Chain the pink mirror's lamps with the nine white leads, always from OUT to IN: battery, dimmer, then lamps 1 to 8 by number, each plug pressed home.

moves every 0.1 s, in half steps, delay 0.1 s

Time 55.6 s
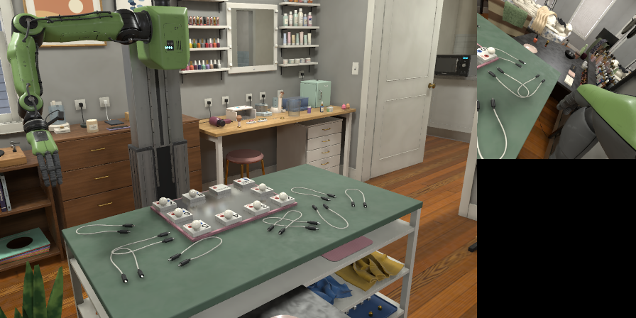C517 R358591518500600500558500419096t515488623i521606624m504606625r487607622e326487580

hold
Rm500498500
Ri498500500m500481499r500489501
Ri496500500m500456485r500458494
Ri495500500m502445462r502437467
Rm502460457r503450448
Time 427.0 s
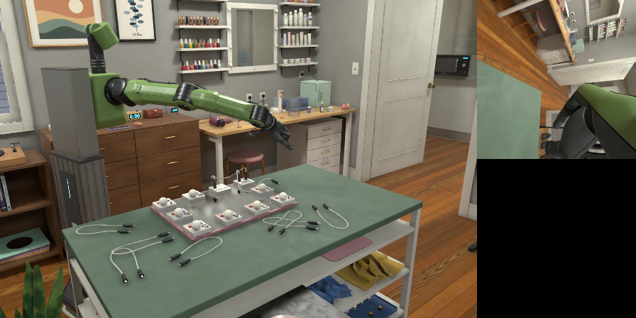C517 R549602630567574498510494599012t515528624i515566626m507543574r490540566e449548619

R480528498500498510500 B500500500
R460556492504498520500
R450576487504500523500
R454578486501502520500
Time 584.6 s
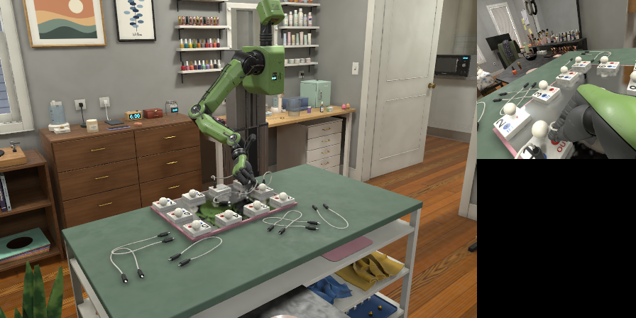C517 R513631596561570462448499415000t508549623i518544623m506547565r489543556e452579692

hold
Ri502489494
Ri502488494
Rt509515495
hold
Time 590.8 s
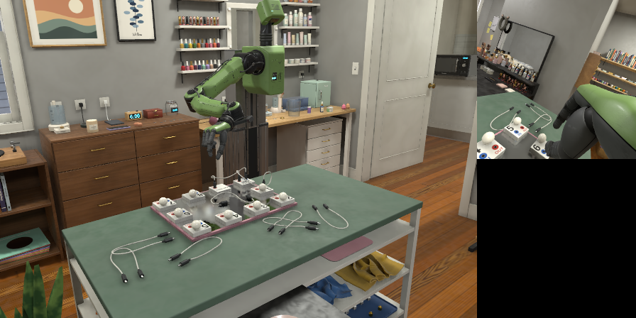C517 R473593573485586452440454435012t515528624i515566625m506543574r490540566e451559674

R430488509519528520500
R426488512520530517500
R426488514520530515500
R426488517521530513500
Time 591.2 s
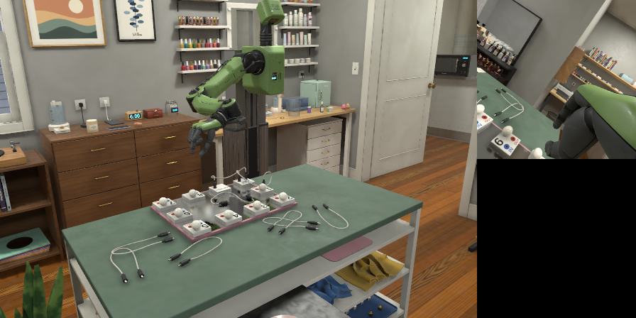C517 R458591576466589469433454441012t515528624i515566625m506543574r490540566e453559671

R427488522523530512500
R428486523523530509500
R428486526524530506500
R428486529524532504500
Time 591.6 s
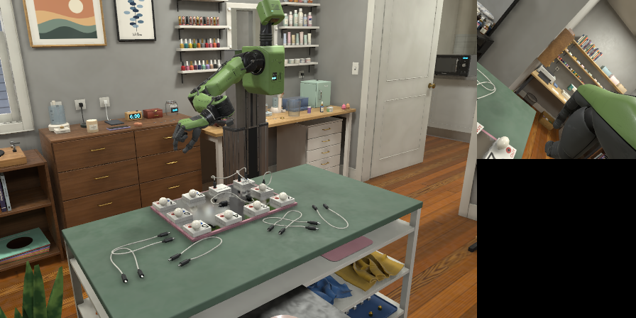C517 R443588581455589492425458449012t515528624i515566625m506543574r490540566e456557668

R427486532524532501500
R427484534522532498500
R428484539520532496500
R429484543521532493500
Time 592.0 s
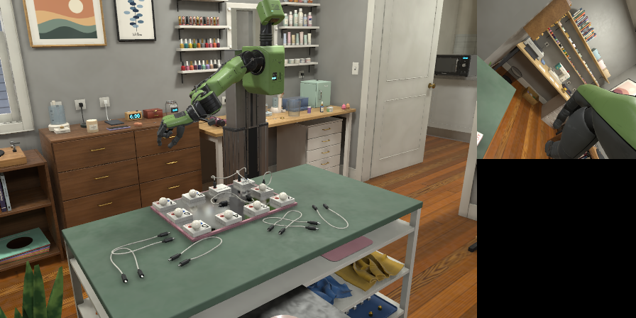C517 R428586588457589517414466461012t515528624i515566625m506543574r490540566e458554664

R432486546519532489500
R434486549517532489500
R438488554515532487500
R442488558513534487500
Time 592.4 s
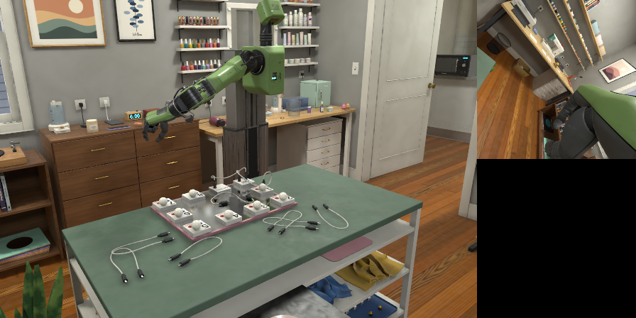C517 R414583599471588537405477478012t515528624i515566625m506543574r490540566e459548661

R446490560510534484500
R450490559507532484500
R463494549504526486500
R475496536501518492500
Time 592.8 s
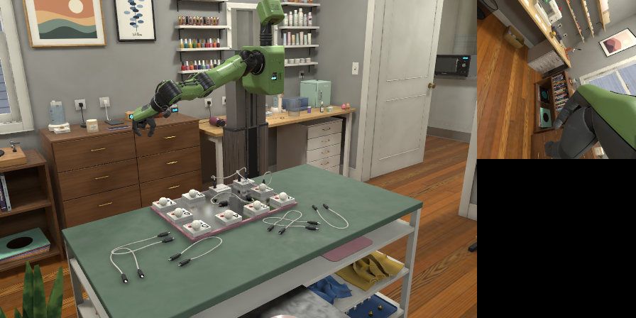C517 R405581611491588547401490500012t515528624i515566625m506543574r490540566e459541659

R487498519500510497500
hold
hold
hold
hold
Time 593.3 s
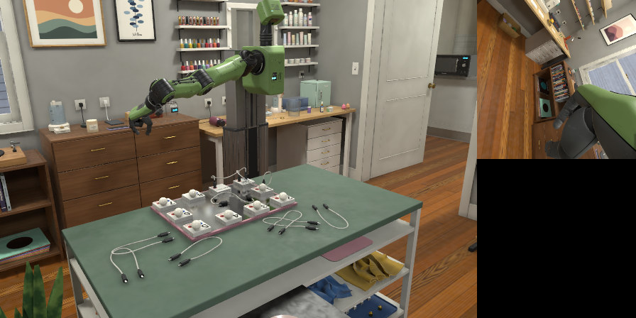C517 R402581615496588548400492506012t515528624i515566625m506543574r490540566e458538659

hold
R501508502e500508500
R501524502e500524500
R500542500e502540499
R500552500e502546499
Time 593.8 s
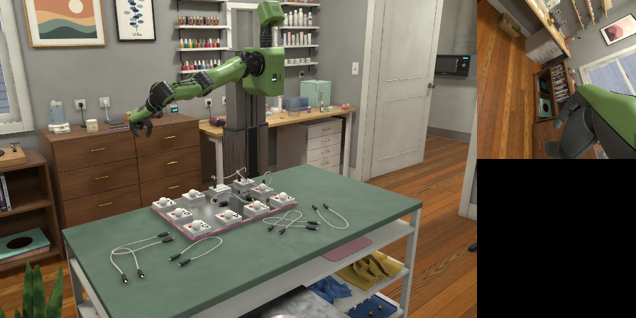C517 R402584615496588548400492506012t515528624i515566625m506543574r490540566e458540659

R500550500e502546499
R501546502e502544499
R501540502e500542500
R501540502e500540500
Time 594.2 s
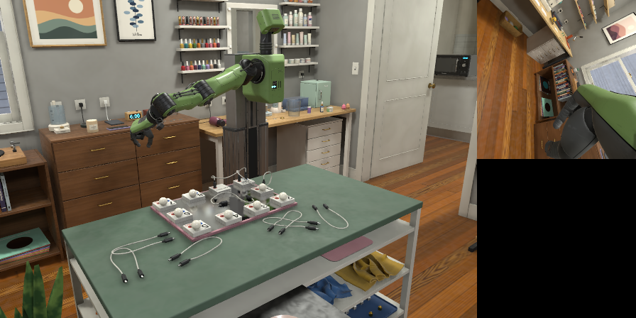C517 R402595615496588548400492506012t515528624i515566625m506543574r490540566e458550659

R500538500e500540500
R500534500e498538501
R500520500e496530501
hold
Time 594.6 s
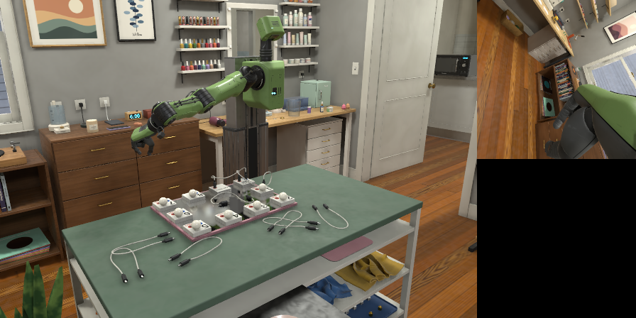C517 R402602615496588548400492506012t515528624i515566625m506543574r490540566e458558659

R501498502
hold
hold
hold
B500500504
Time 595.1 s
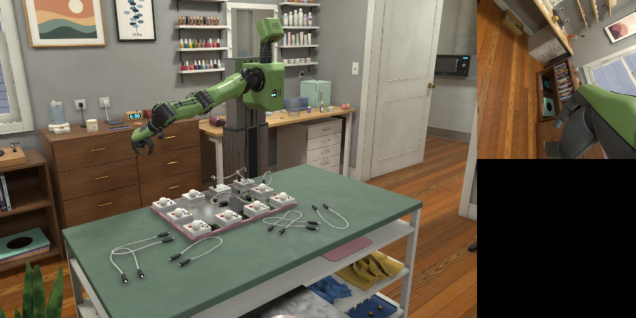C517 R402602615496588548400492506012t515528624i515566625m506543574r490540566e458560659

B501500515
B503500531
R506500498 B504500546
B505500558
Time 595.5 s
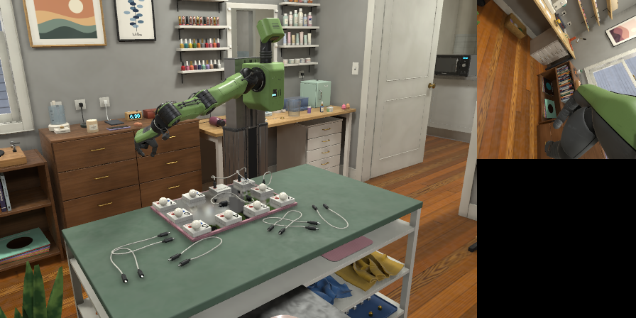C517 R408602610494588547400492502012t515528624i515566625m506543574r490540566e463560656

R506500498500498500500 B506500568
R503498500 B507500574
B507500576
B506500575
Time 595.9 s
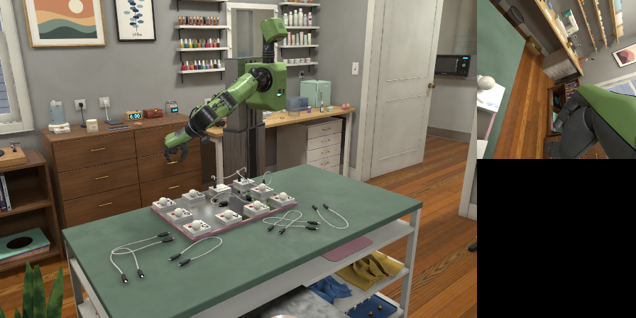C517 R442602589485588546402493483012t515528624i515566625m506543574r490540566e486560645

B506500571
B505500563
B504500552
B503500540
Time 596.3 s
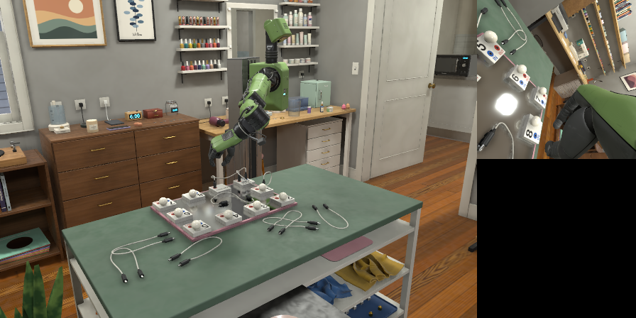C517 R483602574476588542407492464012t515528624i515566625m506543574r490540566e514560638

R496500501 B502500524
B501500510
R493500501 B500500506
B500500508
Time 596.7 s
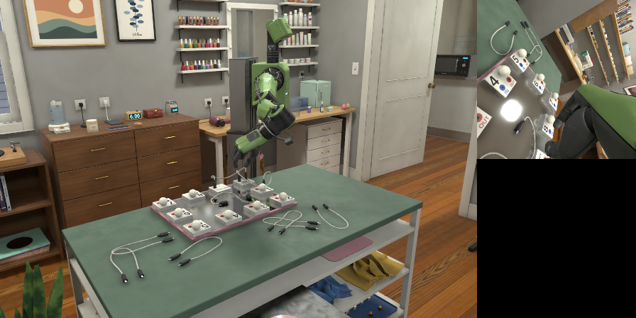C517 R499602570473588540410492456012t515528624i515566625m506543574r490540566e525560636

B500500508
R503498503500502500500
hold
R498500501500500500500
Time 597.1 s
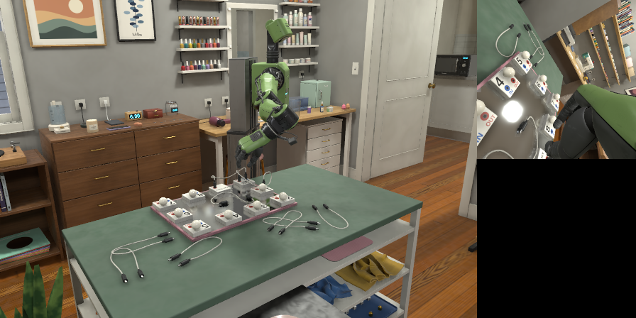C517 R502602570473588539411492455012t515528624i515566625m506543574r490540566e527560636

hold
hold
hold
R506524513511496504500
